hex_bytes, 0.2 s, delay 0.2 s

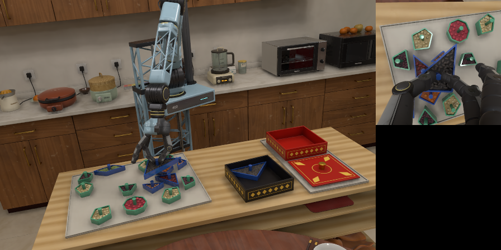R -191 651 1195, -10 95 -30, -99 -11 -2, 8, tips 0 -17 176, 30 95 176, 0 15 178, -30 95 176. Base. Camera 782, -3 39 92, 100 9 0

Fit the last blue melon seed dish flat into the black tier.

8885A87E185F824698FFF800800800800800800800800800800800800800800800
